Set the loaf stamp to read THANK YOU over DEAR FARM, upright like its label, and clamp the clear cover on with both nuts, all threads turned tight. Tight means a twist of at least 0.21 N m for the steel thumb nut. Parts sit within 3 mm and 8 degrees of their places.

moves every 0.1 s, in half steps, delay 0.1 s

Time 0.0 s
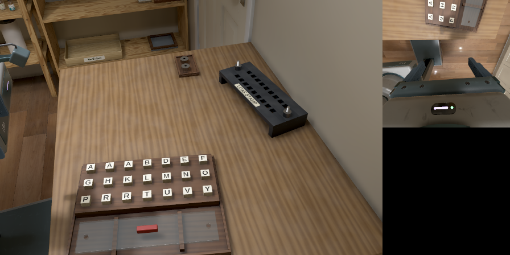C543 R411612369500600500530500405110e331522390

hold
R510502509
R523506524501500496493
R550512549501500494500
R575516574502500490495
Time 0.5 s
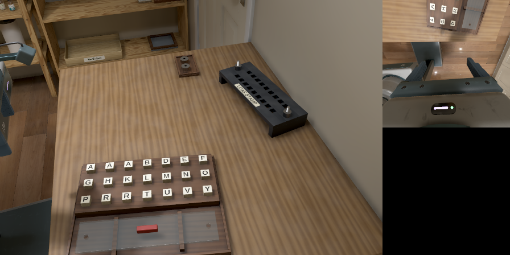C543 R414613373502600500530500405103e332522390

R594520589503500488500
R600522597505500489494
R599524599505500489500
R601524599503500486495
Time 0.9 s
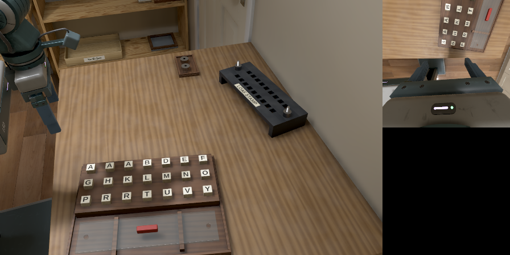C543 R435617393509600503530500405092e349522389

R601522599503500486500
R601522599503500486494
R602522597505500487500
R602524597505500487495
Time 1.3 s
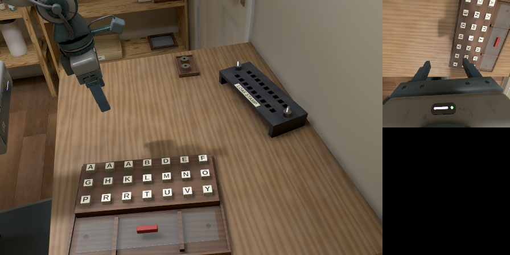C543 R455622414518598505530500405081e368526390

R602522597503500486500
R601522599503500486495
R601522599503500486500
R602522597505500487494
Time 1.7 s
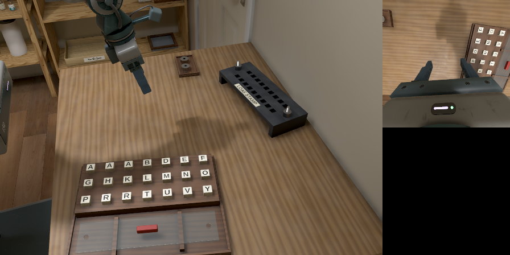C543 R475627434526596508530500405071e388533395

R602522597503500486500
R602522597503500486495
R602522597503500486500
R604522598503500486495e588576542
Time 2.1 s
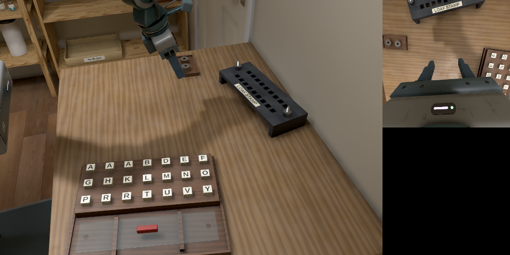C543 R496631454534593511530500405060e406543405

R604520598503500486500e587586542
R604522596505500487494e584596545
R602524595505500487500e573590565
R603528593503500486495e564590582
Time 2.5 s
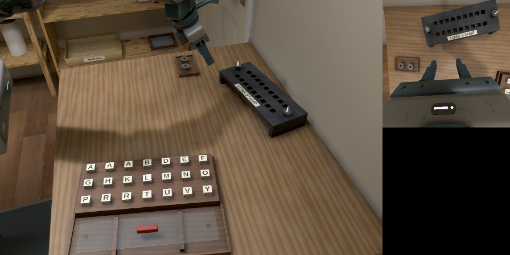C543 R516636474541590514530501405049e423561415

R599536590503500486500
R594548585503502486500
R578550569503502488500
R556538549502500490500
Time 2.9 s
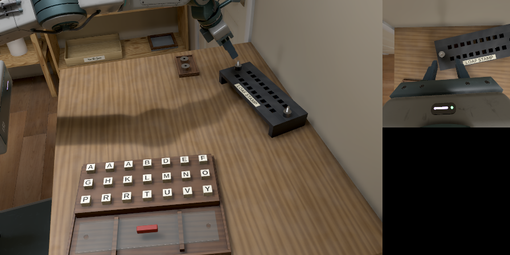C543 R532643491547587515530500405044e431576431

R534520523
R516508504501500496497
R505502497500502498497
hold
